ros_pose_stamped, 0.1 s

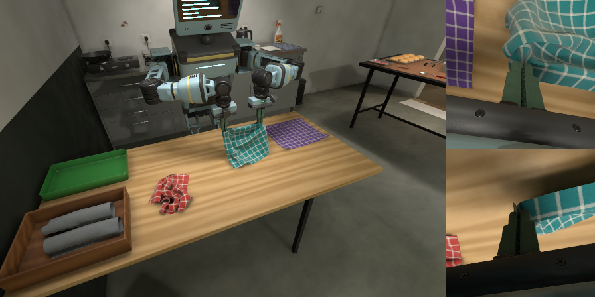R 505 -58 160, -5 0 -100, 0 100 0, 2. L 503 136 157, 5 -1 -100, 1 -100 1, 2. Base. Camera 1340 -350 681, -77 26 -59, 35 94 -4
right_pose: {position: {x: 0.5046, y: -0.0579, z: 0.1599}, orientation: {x: -0.002, y: -1.000, z: 0.000, w: 0.026}}
right_gripper: {position: 0.0023}
left_pose: {position: {x: 0.5032, y: 0.1355, z: 0.1574}, orientation: {x: 1.000, y: 0.005, z: 0.024, w: 0.005}}
left_gripper: {position: 0.0025}
base: {forward: 0.0000, left: 0.0000, turn_left: 0.000}

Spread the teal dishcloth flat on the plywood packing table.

right_pose: {position: {x: 0.4855, y: -0.0586, z: 0.1421}, orientation: {x: -0.002, y: -1.000, z: 0.000, w: 0.026}}
right_gripper: {position: 0.0012}
left_pose: {position: {x: 0.4838, y: 0.1359, z: 0.1395}, orientation: {x: 1.000, y: 0.005, z: 0.023, w: 0.005}}
left_gripper: {position: 0.0036}
